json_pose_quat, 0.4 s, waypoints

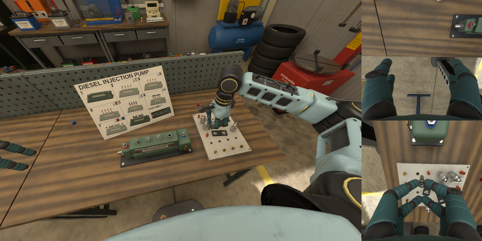R 406 -235 166, 0 -1 -100, 100 3 -1, 9, tips 19 -12 131, 19 13 131, -19 6 128, -19 -6 128. L 316 397 306, 0 0 -100, 0 -100 0, 112, tips 19 66 131, 19 -66 131, -19 -66 131, -19 66 131. Base. Head -13 52. Camera 126 -16 594, 61 -14 -78, -22 -98 0
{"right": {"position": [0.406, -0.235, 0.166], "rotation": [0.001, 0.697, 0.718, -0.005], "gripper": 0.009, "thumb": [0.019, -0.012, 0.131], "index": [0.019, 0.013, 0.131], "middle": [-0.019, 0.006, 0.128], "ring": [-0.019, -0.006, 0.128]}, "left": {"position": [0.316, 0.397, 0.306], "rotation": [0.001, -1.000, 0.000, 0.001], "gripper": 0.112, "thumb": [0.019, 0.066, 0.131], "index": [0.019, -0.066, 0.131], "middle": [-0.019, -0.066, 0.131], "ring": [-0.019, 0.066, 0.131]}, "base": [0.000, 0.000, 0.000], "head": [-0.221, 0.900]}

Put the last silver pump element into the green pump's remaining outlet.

{"right": {"position": [0.428, -0.106, 0.189], "rotation": [-0.002, 0.494, 0.869, -0.001], "gripper": 0.000, "thumb": [0.019, -0.003, 0.127], "index": [0.019, -0.002, 0.125], "middle": [-0.019, 0.000, 0.125], "ring": [-0.019, 0.000, 0.125]}, "left": {"position": [0.316, 0.398, 0.306]}}
